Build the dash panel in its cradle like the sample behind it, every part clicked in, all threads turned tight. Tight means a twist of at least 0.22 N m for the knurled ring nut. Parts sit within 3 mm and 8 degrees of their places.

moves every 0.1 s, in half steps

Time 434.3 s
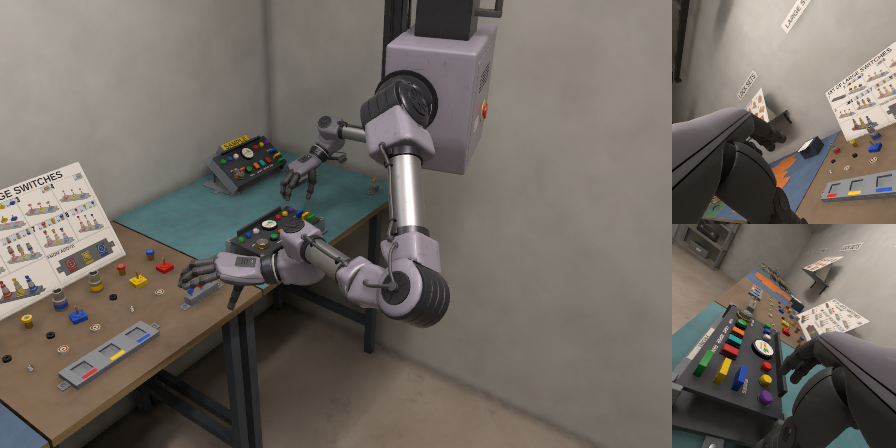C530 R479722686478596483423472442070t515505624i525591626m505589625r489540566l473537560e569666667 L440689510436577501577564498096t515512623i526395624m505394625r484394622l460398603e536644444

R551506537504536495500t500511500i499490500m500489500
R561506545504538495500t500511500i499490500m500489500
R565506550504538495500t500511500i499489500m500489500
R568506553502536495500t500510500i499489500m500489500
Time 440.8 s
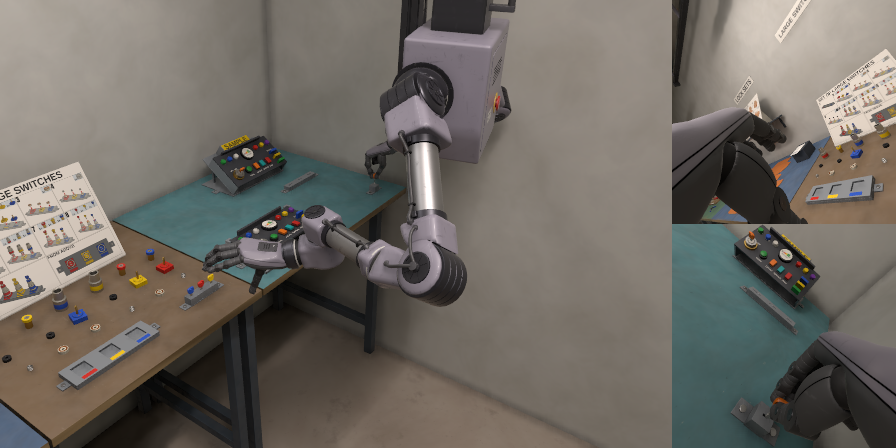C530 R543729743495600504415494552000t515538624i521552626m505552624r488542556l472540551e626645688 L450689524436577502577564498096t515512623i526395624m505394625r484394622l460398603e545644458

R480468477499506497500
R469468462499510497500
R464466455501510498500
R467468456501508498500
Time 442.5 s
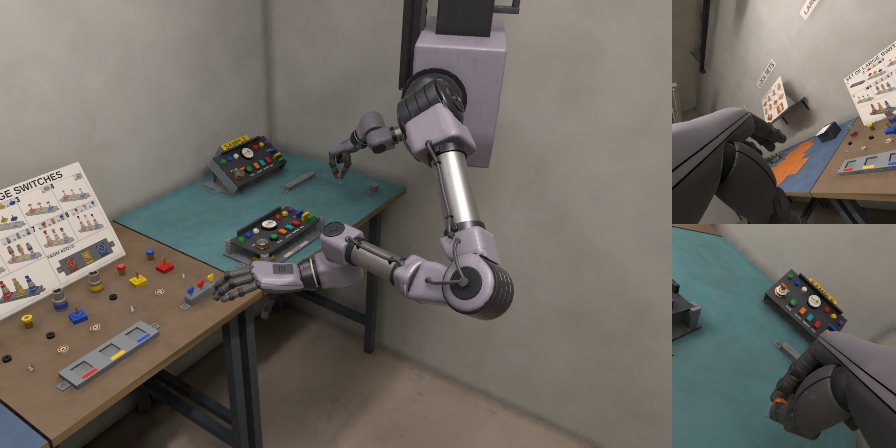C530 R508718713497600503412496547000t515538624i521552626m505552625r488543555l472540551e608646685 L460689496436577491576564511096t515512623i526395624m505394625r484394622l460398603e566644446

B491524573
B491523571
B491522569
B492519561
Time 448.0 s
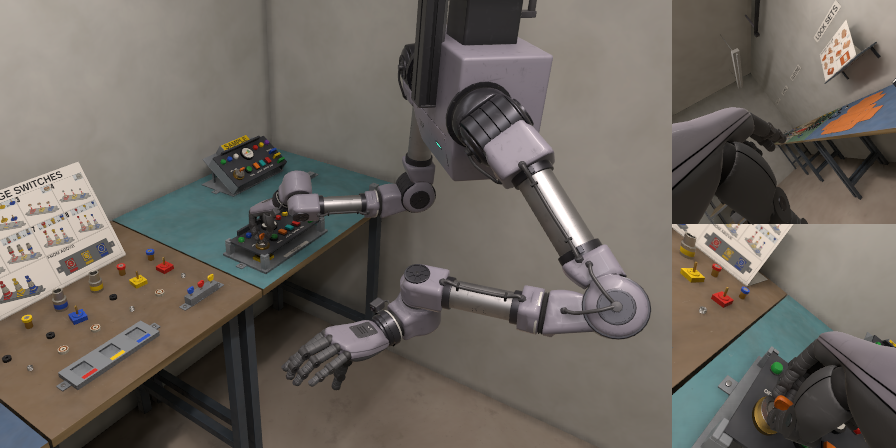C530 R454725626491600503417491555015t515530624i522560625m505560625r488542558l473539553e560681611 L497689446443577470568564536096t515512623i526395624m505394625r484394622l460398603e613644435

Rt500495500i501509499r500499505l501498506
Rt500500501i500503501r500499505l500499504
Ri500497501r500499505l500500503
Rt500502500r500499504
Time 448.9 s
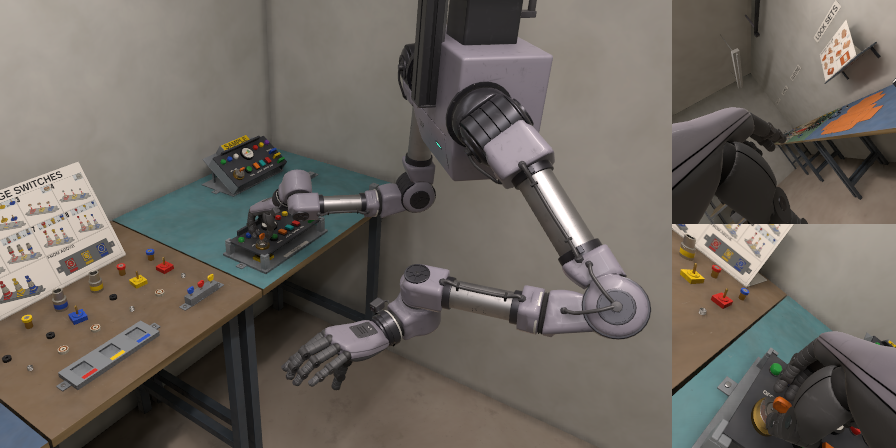C530 R454724626491600503417491556022t515528624i522566626m505565625r489540566l473538559e560681611 L497689446443577470568564536096t515512623i526395624m505394625r484394622l460398603e613644435

R498472499
R502462496t500498500i500502500m500502500
R522448486t500494500i501505500m500506500
R542436475t500491500i501509500m500509500
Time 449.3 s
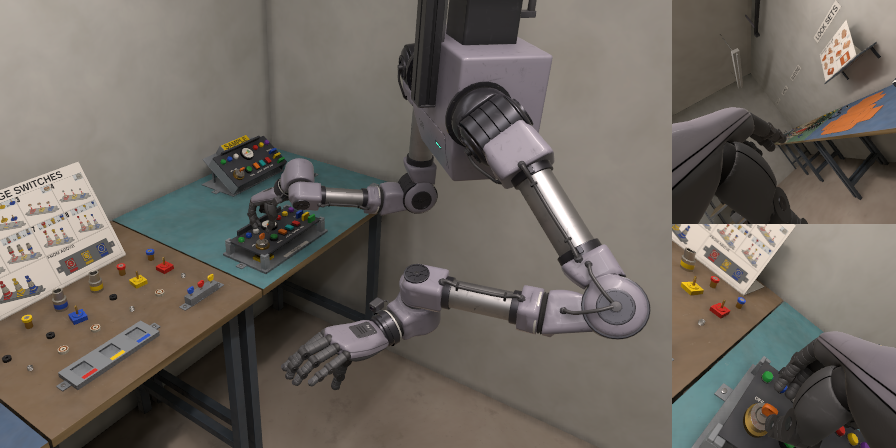C530 R455716624491600503417491555026t515526624i522568626m505568625r489540566l473538559e561681610 L496689446443577470568564536096t515512623i526395624m505394625r484394622l460398603e613644435

R554432469t500489500i501510500m500510500
R553432467t500489500i501511500m500511500
R544442472t500489500i501511500m500511500
R533454480t500489500i501511500m500511500
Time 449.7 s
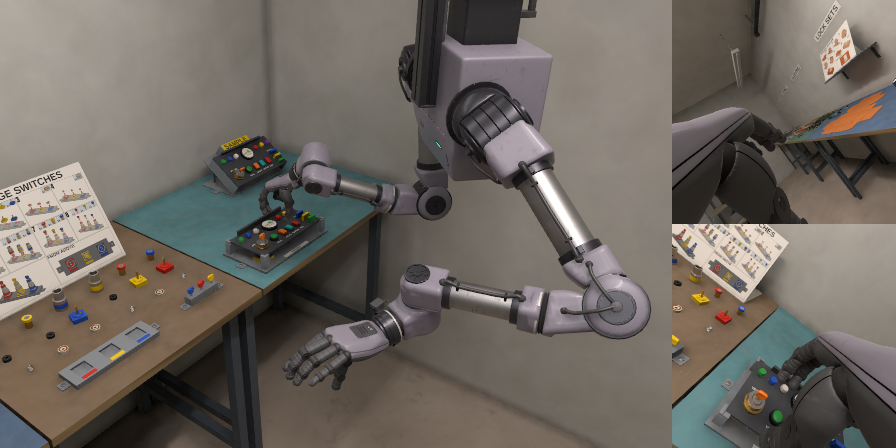C530 R466702618491600503417491556053t515513624i524581626m505581625r489540566l473538559e569680599 L497689446443577470568564536096t515512623i526395624m505394625r484394622l460398603e613644435

R518476489t500489500i501511500m500511500
R506492496t500488500i501511500m500511500
Rt500488500i501511500m500511500
Rt500489500i501510500m500511500
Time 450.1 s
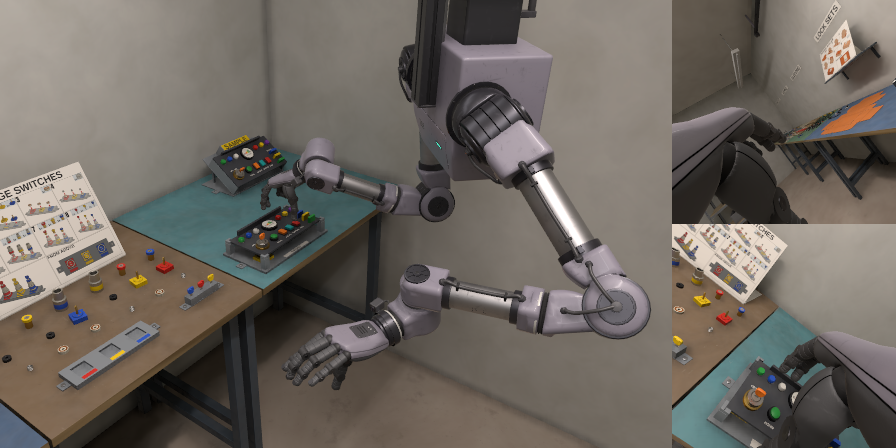C530 R469699617491600503417491556086t515496624i525598626m505597625r489540566l473538559e570680595 L496689446443577470568564536096t515512623i526395624m505394625r484394622l460398603e613644435

Rt500490499i501510499m500511500
Rt500493499
R498500499
hold
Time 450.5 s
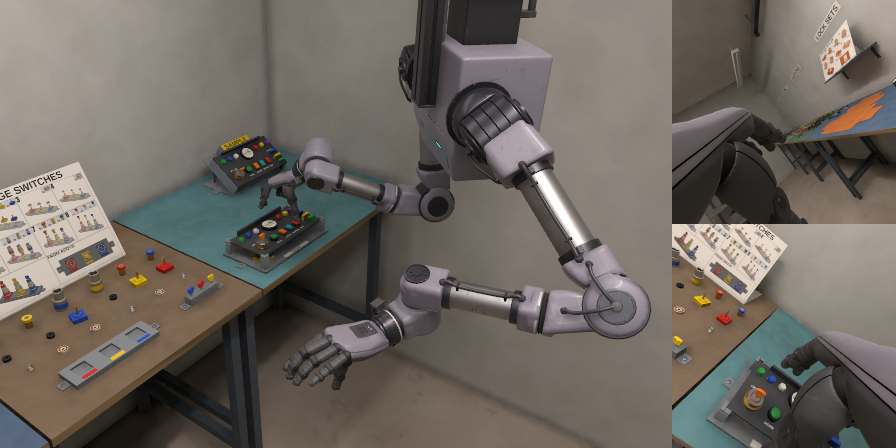C530 R469699616491600503417491556096t515488623i526604625m505606625r489540566l473538559e570680595 L497689446443577470568564536096t515512623i526395624m505394625r484394622l460398603e613644435

hold
hold
hold
hold
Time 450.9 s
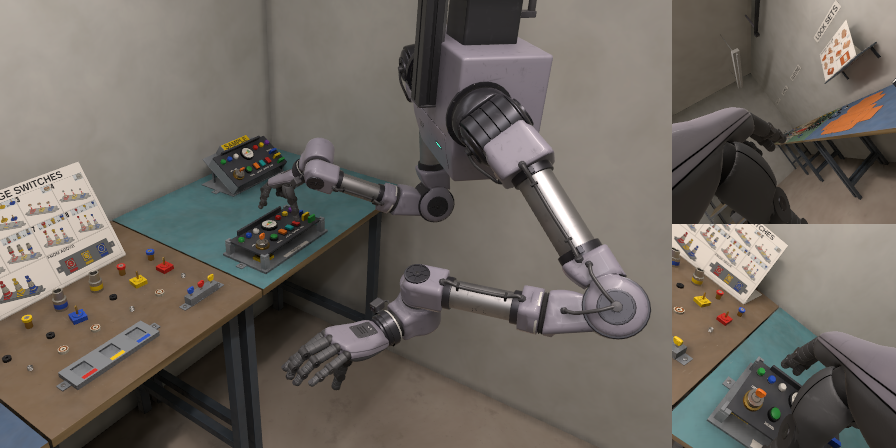C530 R469699616491600503417491556096t515488623i526604625m505606625r489540566l473538559e570680595 L497689446443577470568564536096t515512623i526395624m505394625r484394622l460398603e613644435

hold
hold
hold
hold
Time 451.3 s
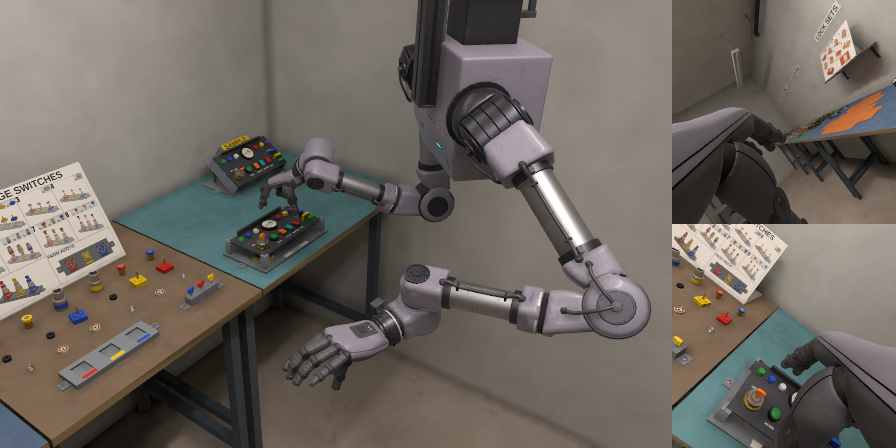C530 R469699616491600503417491556096t515488623i526604625m505606625r489540566l473538559e570680595 L497689446443577470568564536096t515512623i526395624m505394625r484394622l460398603e613644435

done
